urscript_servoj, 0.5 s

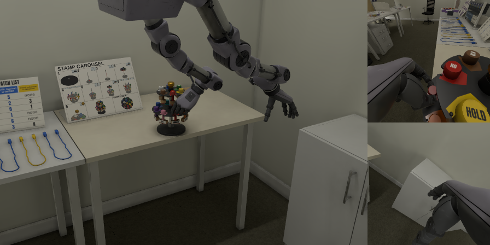R joints 33 -16 36 152 35 -158, 604 17 991, 0 0 -100, 100 0 0, 96, tips 15 -12 123, 26 105 124, 5 106 125, -16 106 122, -40 102 103. L joints 24 3 33 -8 -95 -141, 330 388 931, -11 53 -84, 89 43 16, 9, tips 14 -29 125, 22 -62 126, 5 -44 66, -12 -41 59, -27 -39 54. Torso joints 768. Base. Camera -446 -1066 1608, 45 80 -41, 87 -49 1
servoj([0.5783, -0.2761, 0.6284, 2.6514, 0.6159, -2.7499]) # right
rq_move(0) # right
set_thumb([0.015, -0.012, 0.123]) # right
set_index([0.026, 0.105, 0.124]) # right
set_middle([0.005, 0.106, 0.125]) # right
set_ring([-0.016, 0.106, 0.122]) # right
set_little([-0.040, 0.102, 0.103]) # right
servoj([0.4109, 0.0534, 0.5772, -0.1439, -1.6586, -2.4608]) # left
rq_move(230) # left
set_thumb([0.014, -0.029, 0.125]) # left
set_index([0.022, -0.062, 0.126]) # left
set_middle([0.005, -0.044, 0.066]) # left
set_ring([-0.012, -0.041, 0.059]) # left
set_little([-0.027, -0.039, 0.054]) # left
set_torso([0.768])
set_base([0.000, 0.000, 0.0000])

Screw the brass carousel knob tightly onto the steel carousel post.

rq_move(221) # left
set_thumb([0.014, -0.026, 0.125]) # left
set_index([0.022, -0.064, 0.127]) # left
set_ring([-0.011, -0.041, 0.059]) # left
